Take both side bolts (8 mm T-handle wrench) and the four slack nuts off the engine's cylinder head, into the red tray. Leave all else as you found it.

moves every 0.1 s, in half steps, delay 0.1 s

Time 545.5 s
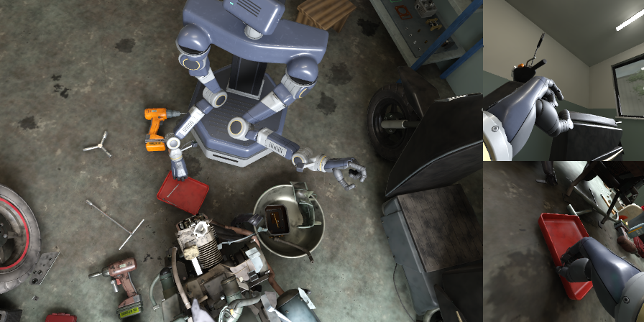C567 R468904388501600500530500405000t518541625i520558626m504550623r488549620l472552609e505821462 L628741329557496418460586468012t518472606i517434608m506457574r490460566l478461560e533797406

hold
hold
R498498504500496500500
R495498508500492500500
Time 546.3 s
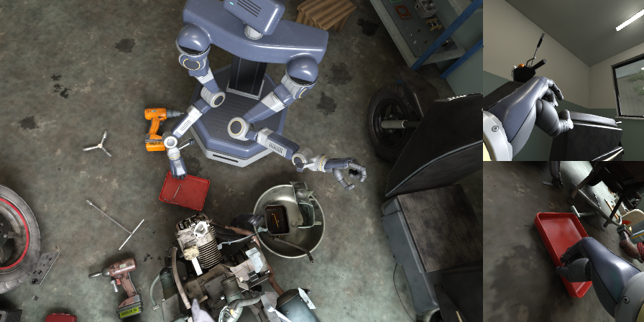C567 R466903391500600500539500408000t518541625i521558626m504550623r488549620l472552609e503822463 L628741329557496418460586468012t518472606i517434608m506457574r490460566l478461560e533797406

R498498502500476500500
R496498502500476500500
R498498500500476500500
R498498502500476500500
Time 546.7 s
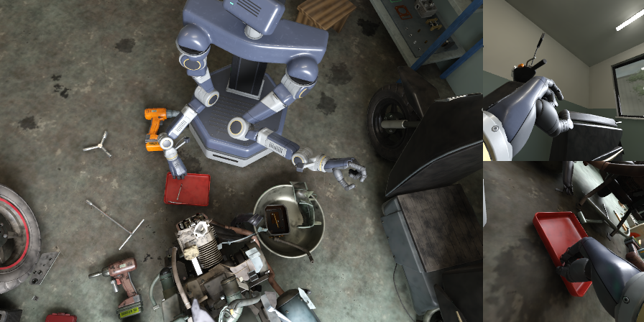C567 R465903391500600500554500416000t517541625i521558627m504550623r488549620l472552609e495824464 L628741329557496418460586468012t518472606i517434608m506457574r490460566l478461560e533797406

R498498502500476500500
R496498502500476500500
R496498500500476500500
R496498500500476500500
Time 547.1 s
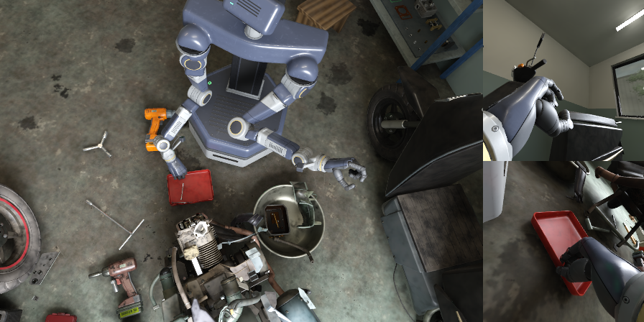C567 R465903391500600500568500426000t517542625i521558626m504550623r488549620l472552609e487825465 L628741329557496418460586468012t518472606i517434608m506457574r490460566l478461560e533797406

R498498500500476500500
R498498502500476500500
R498498502500476500500
R496498500500476500500i499483493m500498499
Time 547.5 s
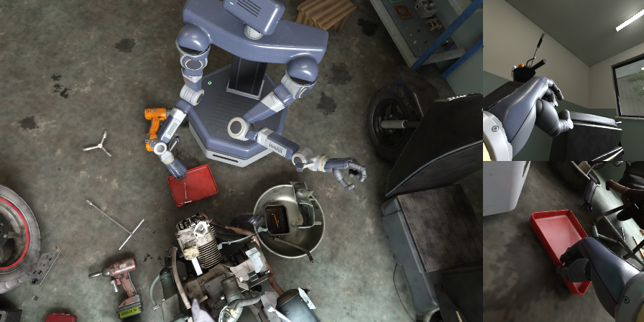C567 R464904391500600500580500439000t516542625i521558626m504551623r488549620l472552609e478825465 L628741329557496418460586468012t518472606i517434608m506457574r490460566l478461560e533797406

R496498500500476500500
R498498500500478500500
R504498496498480500500
R511498493500482498500e469494493
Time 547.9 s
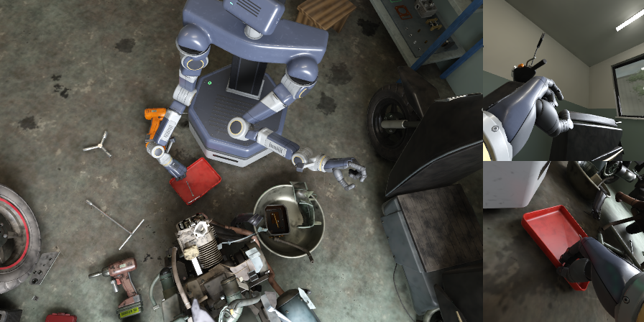C567 R464904391500600500589500454000t516541625i521556626m504551624r488549620l472552609e469824464 L628741329557496418460586468012t518472606i517434608m506457574r490460566l478461560e533797406

R511498493500486500500e473494493
R509498495500492500500
R506496497
R502496498500498500500
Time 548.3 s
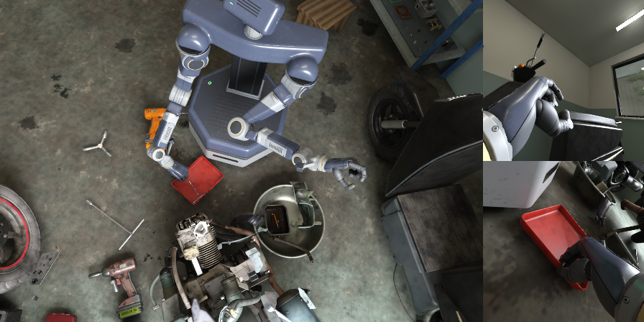C567 R466904390500600500592500461000t515541625i521556626m504551624r488549620l472552609e464823462 L628741329557496418460586468012t518472606i517434608m506457574r490460566l478461560e533797406

R500498500i499486494m500496498
hold
hold
R500498500500504500500
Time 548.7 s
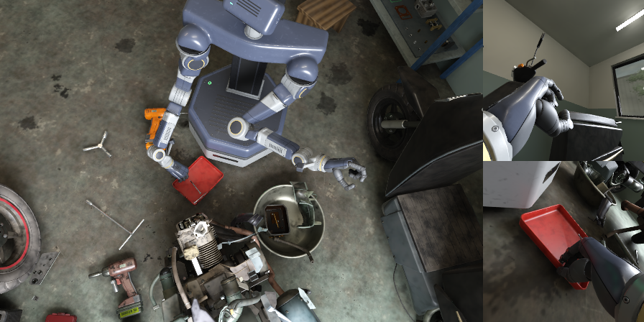C567 R466904390500600500592500462000t515541625i522556626m504551624r488549620l472552609e464823462 L628741329557496418460586468012t518472606i517434608m506457574r490460566l478461560e533797406

R502498500500508500500
R502496500500514500500
R502496498500518500500
R502498498500520500500t495518492m501495497
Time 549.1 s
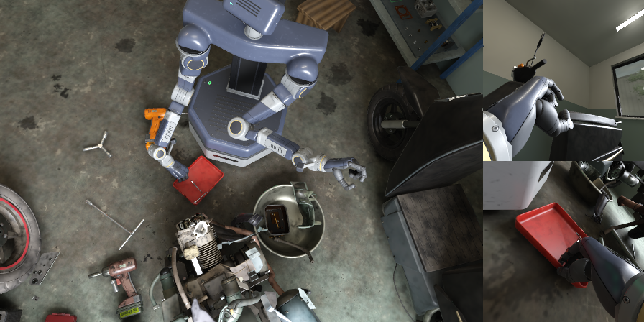C567 R466903390500600500589500454000t514541625i522555625m503552624r488549621l472552609e467823463 L628741329557496418460586468012t518472606i517434608m506457574r490460566l478461560e533797406

R504498496500520500500
R504498498500520500500i499489496m501494497r500498499
R502498498500522500500
R502498498500522500500
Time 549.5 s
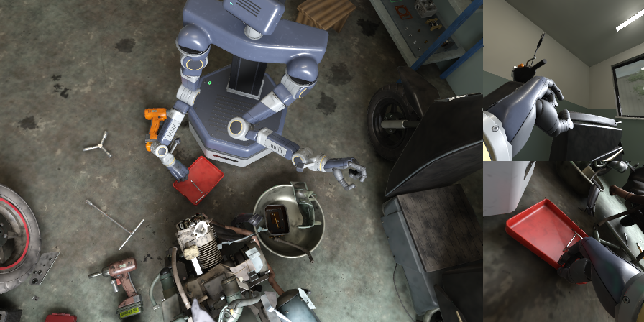C567 R467903389500600500581500441000t513540625i522553625m504552624r488551621l472552609e473824465 L628741329557496418460586468012t518472606i517434608m506457574r490460566l478461560e533797406

R502498498500520500500t498520492i499492497r501496498
R502498498500520502500
R502498498500522502500
R504498496500522500500t499521492i499495498r501494497
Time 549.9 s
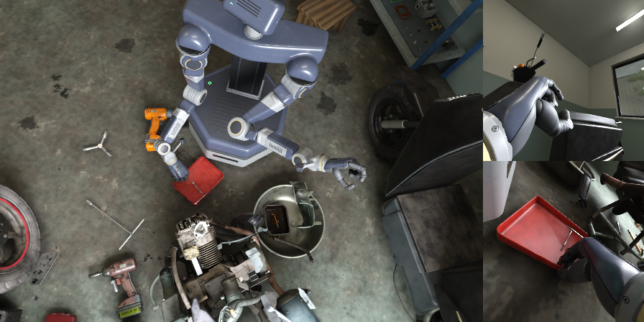C567 R467904389500600500571500429000t512539625i522551625m504553624r488553622l472552609e481825466 L628741329557496418460586468012t518472606i517434608m506457574r490460566l478461560e533797406

R502498498500522500500t500522492l501498499
R502496498498522500500
R502498498498522500500
R502498498500516500500t501522491l499500500
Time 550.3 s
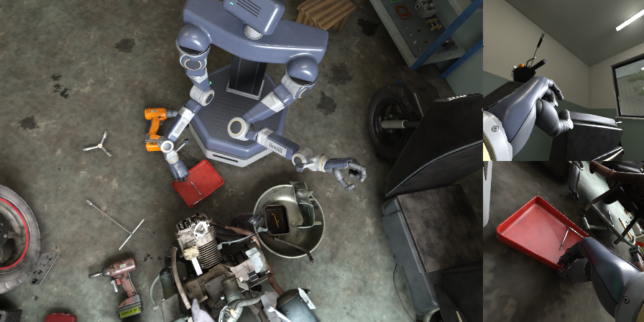C567 R468903388500600500558500419000t512539625i522552625m504553624r488553622l473551609e490825465 L628741329557496418460586468012t518472606i517434608m506457574r490460566l478461560e533797406

R502498498500512500500
Rt502521492m500493496l500500501
hold
R498498500500502500500
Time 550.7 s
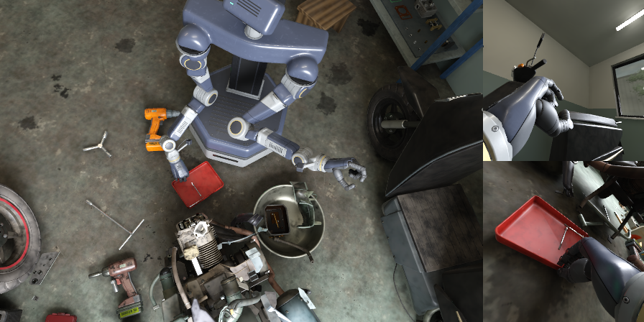C567 R468904388500600500553500415000t513539625i522552625m504553624r488554622l472550609e494824465 L628741329557496418460586468012t518472606i517434608m506457574r490460566l478461560e533797406

hold
hold
R500498500500504500500t503521492m501492496r501493496l500502500
R498498500500510500500
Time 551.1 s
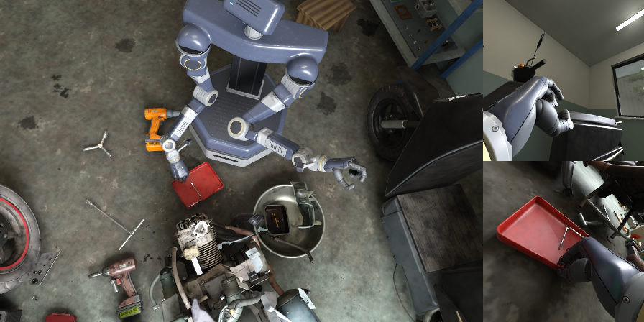C567 R468904388500600500552500415000t513539625i522552625m503553624r488554622l472549609e494824465 L628741329557496418460586468012t518472606i517434608m506457574r490460566l478461560e533797406

R498498498500514500500
R498498498500516500500
R498498498500518500500t504522491i499496498l499500500
R498496498500520500500e527494491
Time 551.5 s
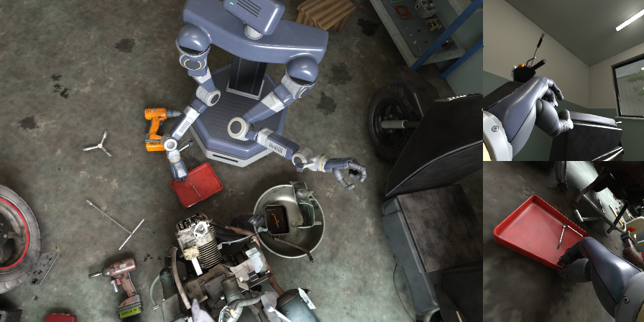C567 R468904388500600500543500410000t513539625i522551625m503553624r488554622l472551609e497823465 L628741329557496418460586468012t518472606i517434608m506457574r490460566l478461560e533797406

R496496498500520500500
R498498498500520500500
R498500498500516500500t504521492m502491495
R500498498500510500500
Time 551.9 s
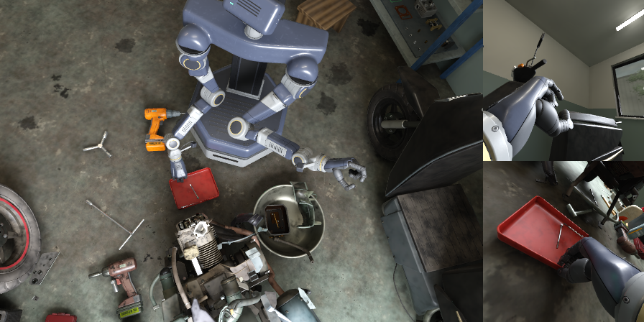C567 R468904387500600500530500405000t513539625i521552624m503553624r488554621l472550609e502822464 L628741329557496418460586468012t518472606i517434608m506457574r490460566l478461560e533797406

R498498500500506500500
hold
hold
hold
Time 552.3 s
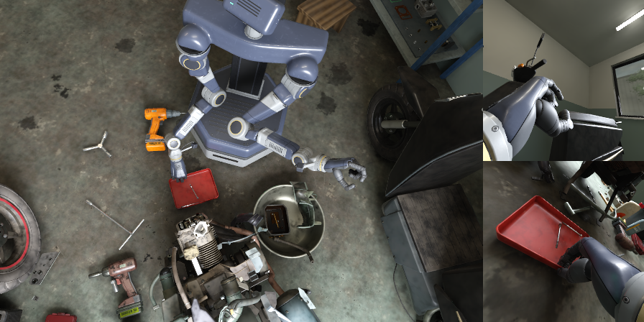C567 R467904387500600500527500404000t514539625i521552624m506553624r488554621l472550609e504822463 L628741329557496418460586468012t518472606i517434608m506457574r490460566l478461560e533797406

Rt502511496i500498499m499496497r500497498
Rt499500500i500499500m500500501r500501500l501500500
Rt500499500i500501500m500502500r500502500l500502500
Rt500498500i500503500m501503500r500503500l500503500
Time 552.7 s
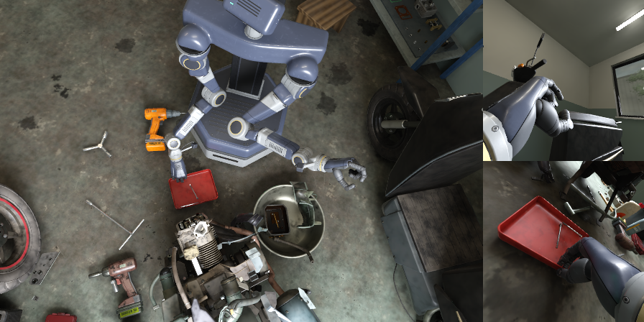C567 R467904387500600500527500404001t514538625i521553625m505554625r488554621l472550609e504822463 L628741329557496418460586468012t518472606i517434608m506457574r490460566l478461560e533797406

Rt500497500i500504500m501504500r500504500l499504500
Rt501491499i500508500m500508500r500508500l500509500
Rt501489499i500511500m499511500r500511501l500515500
Ri500509501m499508501l500511500
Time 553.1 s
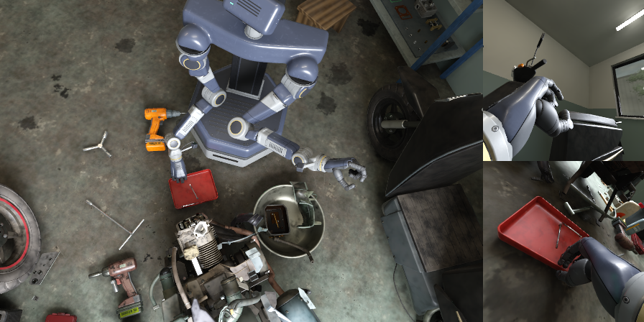C567 R467903387500600500526500404013t514532625i521559625m506560624r488561621l472558609e504822463 L628741329557496418460586468012t518472606i517434608m506457574r490460566l478461560e533797406

Rt500496500m499505501l500509500
hold
R500494500i500501500m499501500
R500484500t500501500
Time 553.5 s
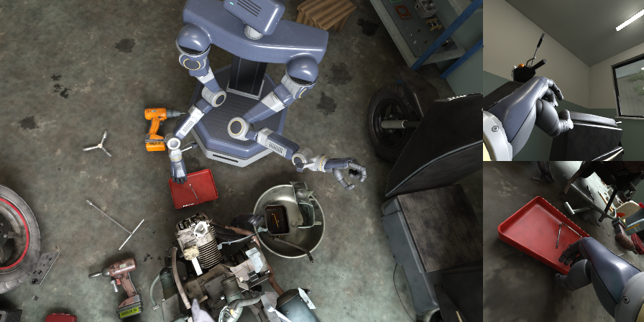C567 R467903387500600500526500404027t514525625i521567626m505567625r488568622l472570609e504822463 L628741329557496418460586468012t518472606i517434608m506457574r490460566l478461560e533797406

R500466500500498500500
R500446498500496500500
R497430494500492500500e510498499
R497420488500484500500e492504501
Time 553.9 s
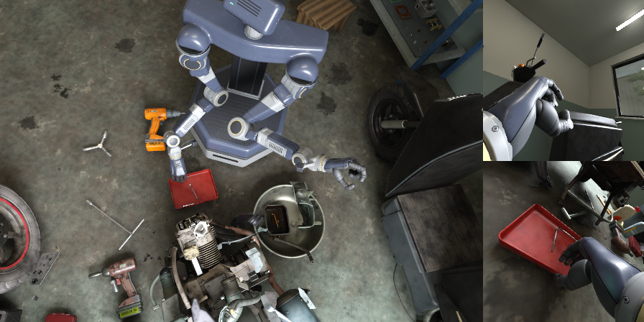C567 R467894387500600500529500404026t515526625i521567625m504567625r488568622l472570609e506821464 L628741329557496418460586468012t518472606i517434608m506457574r490460566l478461560e533797406

R497426488500480500500e475508503
R497444490500484500500
R499468494500490500500
R500486498
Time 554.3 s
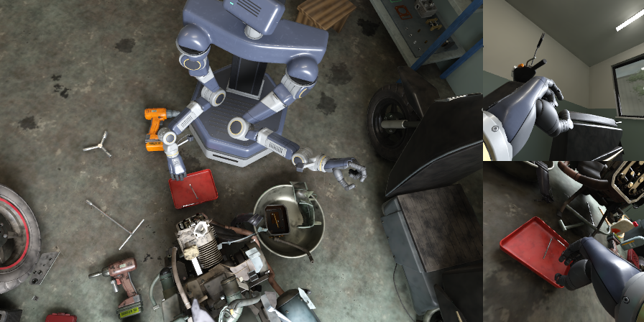C567 R466880384500600500540500408026t515526625i521567625m504567625r488568622l472570609e503822464 L628741329557496418460586468012t518472606i517434608m506457574r490460566l478461560e533797406

hold
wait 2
Rt500499500i500502500
Rt500491501i500512502m500506501r500495497l501499500
Rt500477502i501525502m501519503r501481485l504486495
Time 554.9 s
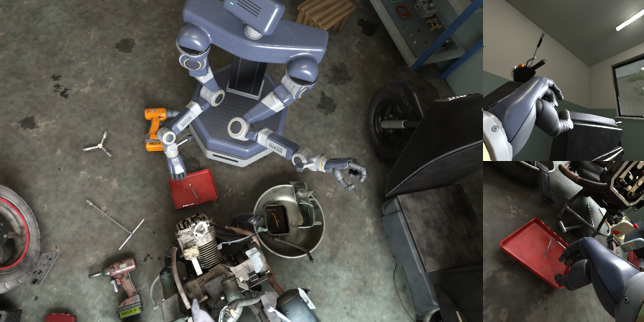C567 R467880384500600500541500409028t515526625i521569626m504568625r488567622l472570609e502822464 L628741329557496418460586468012t518472606i517434608m506457574r490460566l478461560e533797406

Rt500468499i502531499m502530501r502472464l506474482
Rt501472497i502524497m502530499r502480455l506472460
Ri501513497m501520498r501494464l502485460
Rm501509498r501500485l501496476
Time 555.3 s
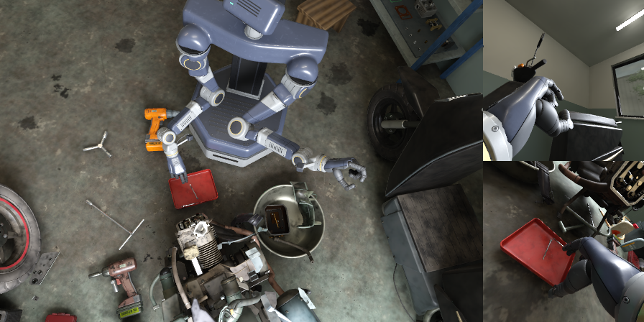C567 R467880384500600500541500409096t515492624i523603625m506601627r490538577l479538577e502822464 L628741329557496418460586468012t518472606i517434608m506457574r490460566l478461560e533797406

Rr500502495
Rr500500498l501500498
R494502499500504500500t500507501i500492501m500492500r500501498l500501497
R482506496502510504500t500511501i500488501m500488500
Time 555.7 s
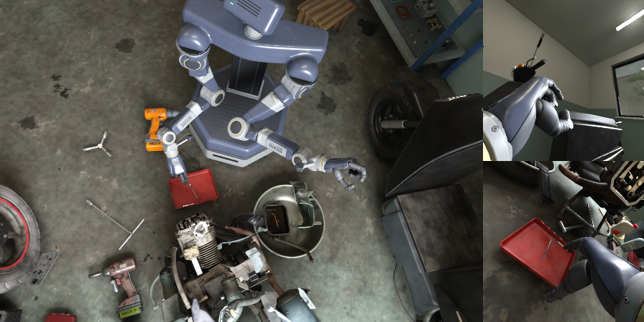C567 R466880384500600500541500409096t515488623i523605625m506606625r490540567l479538562e502822464 L628741329557496418460586468012t518472606i517434608m506457574r490460566l478461560e533797406

R465510490501518510500t500513501i500487500m500488500r500500499
R451512485500524514500t500512500i500489500m500488500
R442510480500530516500t500512500i500488500m500488500
R440506477498530518500t500512500i500488500m500488500
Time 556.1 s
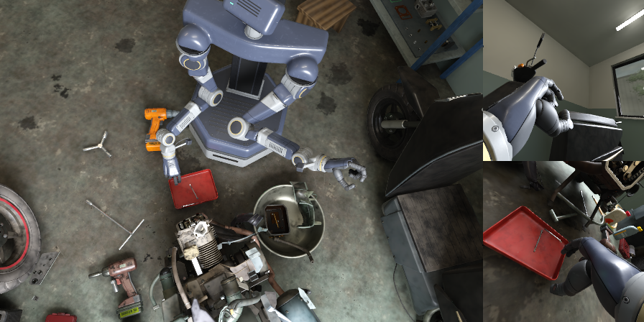C567 R458882382492600502526504404069t515505625i523588625m506589625r490540566l479539560e500823464 L628741329557496418460586468012t518472606i517434608m506457574r490460566l478461560e533797406

R440502475492530517500t500512500i500489500m500488500
R439496471488528517500t500511500i500488500m500488500
R439490467486526519500t500509500i500488500m500488500
R441484465482526518500t500509500i500489500m500488500
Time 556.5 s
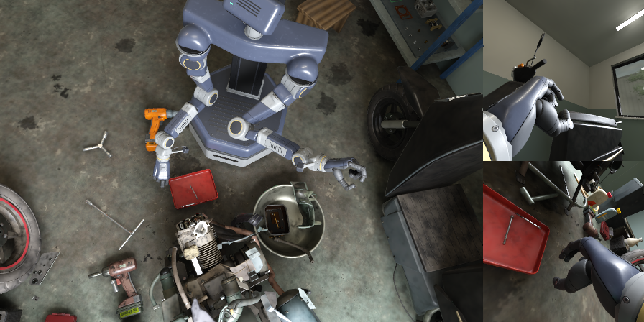C567 R444882376480598499504500400039t515519625i523572626m506573625r490540566l479539560e494824465 L628741329557496418460586468012t518472606i517434608m506457574r490460566l478461560e533797406

R446478462478524516500t500510500i500494500m500495500
R450472456474520515500t500504500i500496500m500495500
R455466453472516515500t500505500
R461462453470512513500t500503499i500497499m500497499l500500499
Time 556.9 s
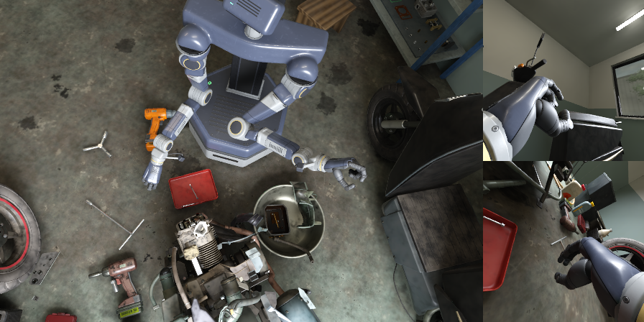C567 R432877366467594487488483402021t515528625i523563626m506564625r490540566l479539560e487825466 L628741329557496418460586468012t518472606i517434608m506457574r490460566l478461560e533797406

R469456452466508512500t500502500i501500500m500499500
R477454449465506510500i500501500
R486450448465502508500
R494448449465496506500l500500501
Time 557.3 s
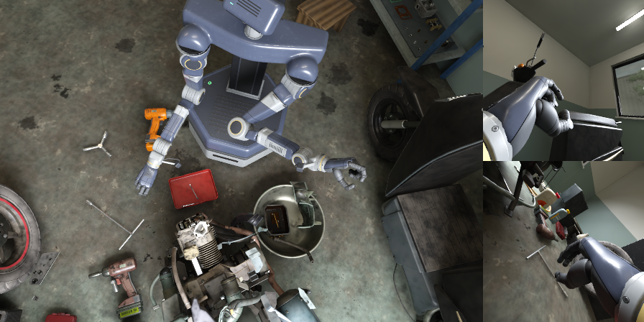C567 R425867354459585468485458410017t515530625i524563625m506563625r490540566l479539559e479825466 L628741329557496418460586468012t518472606i517434608m506457574r490460566l478461560e533797406

R501448452466492502500
R509448455468490500500
R517448458468486500500
R524450460468482498500
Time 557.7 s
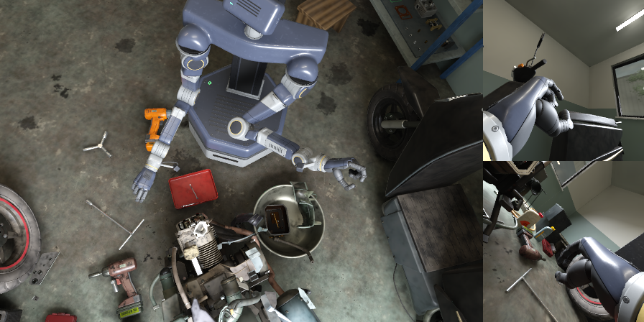C567 R426856343460573445491437423018t515530625i523563625m506563625r490540566l478539560e474825464 L628741329557496418460586468012t518472606i517434608m506457574r490460566l478461560e533797406

R528452463470480497500e466494494
R536454466474478497500e467494492
R543458471476476495500
R545462477479474494500
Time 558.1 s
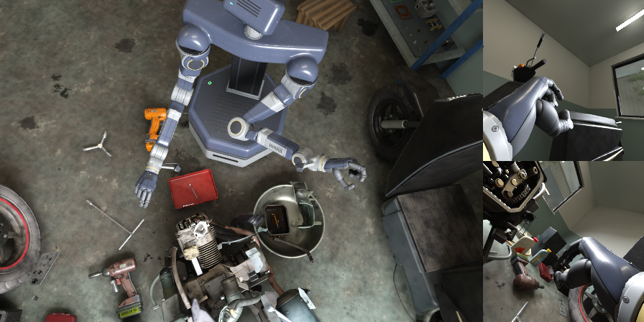C567 R434845334472560425501422437018t515530625i523563625m506563625r490540566l478539560e466823463 L628741329557496418460586468012t518472606i517434608m506457574r490460566l478461560e533797406

R549464479481470492500
R552468484483470492500
R553472490485468492500
R555474494489468493500
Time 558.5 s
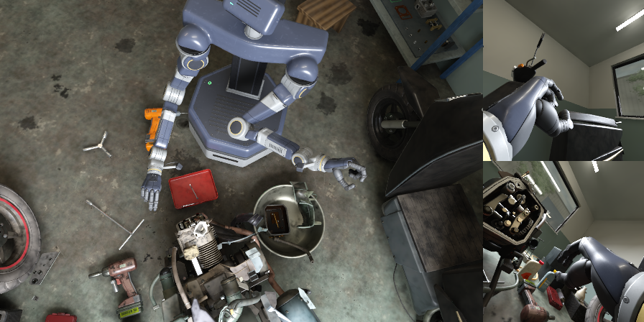C567 R445837329493550414509414450018t515530625i523563625m506563625r490540566l478539560e457821461 L628741329557496418460586468012t518472606i517434608m506457574r490460566l478461560e533797406

R555478498491468491500
R556482500493466491500
R556486504497466492500
R555488510499466492500
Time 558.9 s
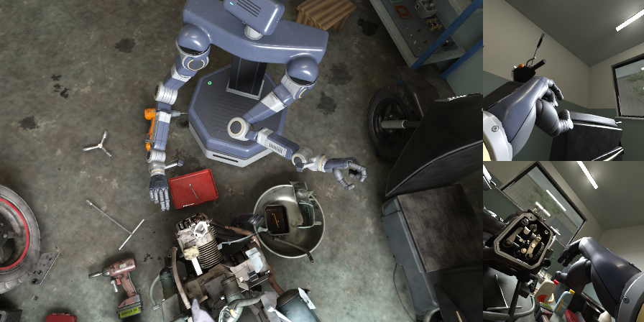C567 R458833329518544412515410458018t515530625i523563625m506563625r490540566l478539560e448817459 L628741329557496418460586468012t518472606i517434608m506457574r490460566l478461560e533797406

R547490511499470492500
R535494510501476494500
R521496506500484496500
hold
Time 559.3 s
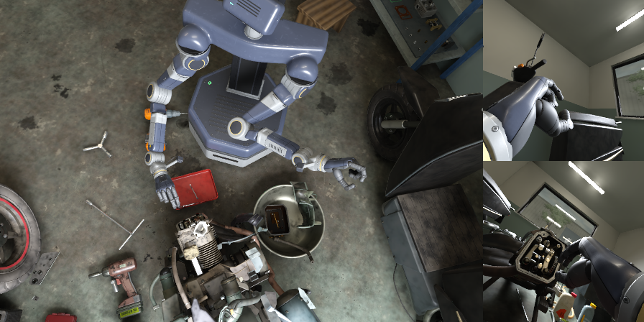C567 R468832331538543418518410461018t515530625i523563625m506563625r490540566l478539560e441813455 L628741329557496418460586468012t518472606i517434608m506457574r490460566l478461560e533797406

R502498500
hold
hold
R502500502510510481500t500506500i500495500m500495500
R502500502520522460500
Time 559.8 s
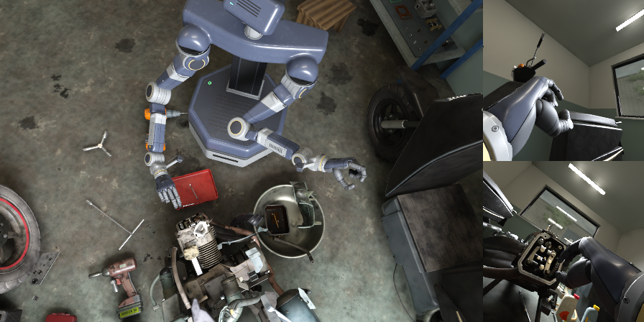C567 R469831331539543419516410461017t515531625i523563625m506562625r490540566l478539560e441813455 L628741329557496418460586468012t518472606i517434608m506457574r490460566l478461560e533797406

R504500498529532441500t500506500i500495500m500495500
R504502496536538426500t500506500i500495500m500494500
R504500496537540424500t500505500i500495500m500495500
R503498494534540429500t500506500i500494500m500494500
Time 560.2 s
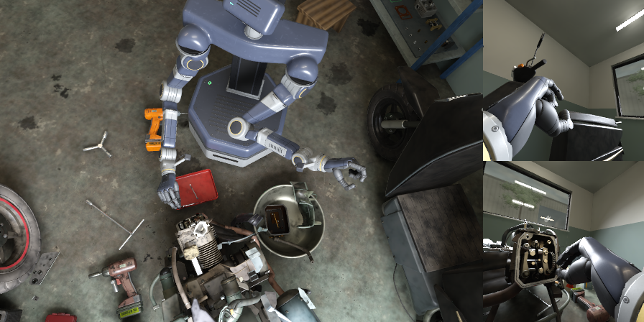C567 R470832331540543419463427443002t515539625i524556626m506555626r490540566l478539560e453819462 L628741329557496418460586468012t518472606i517434608m506457574r490460566l478461560e533797406

R502498496526530447500t500504499i500498499m500498499
R504502500515516470500t500509497i499496498m500496498r500500499l501501498
R502500500510510483500t501515494i498493497m499493496r500500497l501500497
R500500500507508487500t500505498i500498499m500497499l501500497
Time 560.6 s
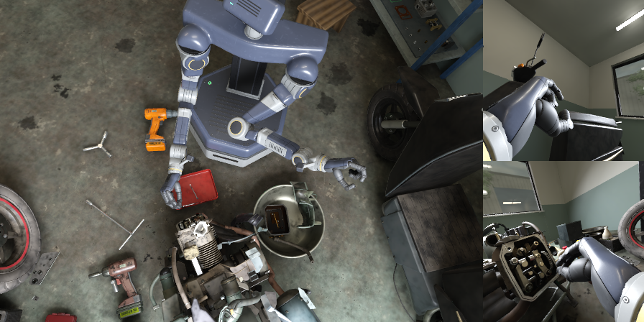C567 R470832330540543419431455443000t515543624i523552625m507551625r490540565l479539559e473825464 L628741329557496418460586468012t518472606i517434608m506457574r490460566l478461560e533797406

R502500502507508487500t500503499i500498500r500500497l500500497
R498500502507508487500r500500497
R498500500506508487500t500504499r500501498l500501498
R498500500506508485500
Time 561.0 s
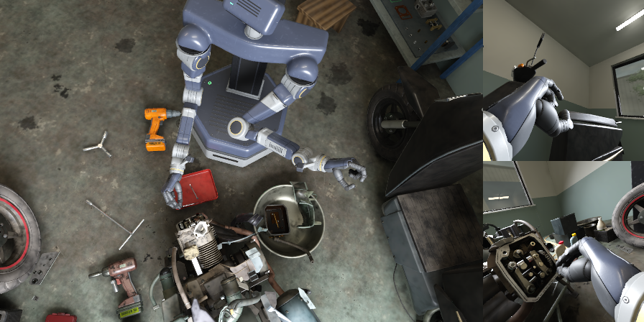C567 R471832330540543419424466444000t515543624i524552626m507551625r490540561l479539555e479825463 L628741329557496418460586468012t518472606i517434608m506457574r490460566l478461560e533797406

R500498500508508485500
R498498500507508487500
R500498500506508487500
R502498500508512479500
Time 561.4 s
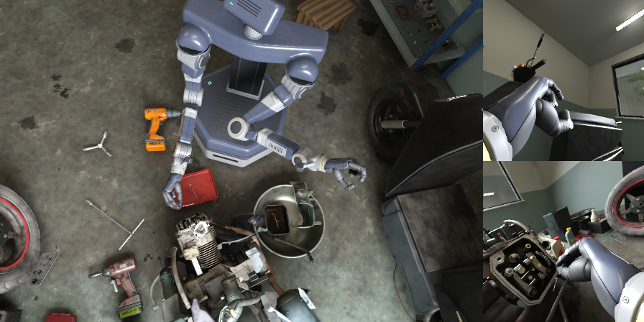C567 R470833330540543419418477448000t515543624i524552626m507551625r490541561l479540555e479825462 L628741329557496418460586468012t518472606i517434608m506457574r490460566l478461560e533797406

R500498496523524454500
R501500494534538429500e487498454
R503500494539544418500
R507502495541544416500
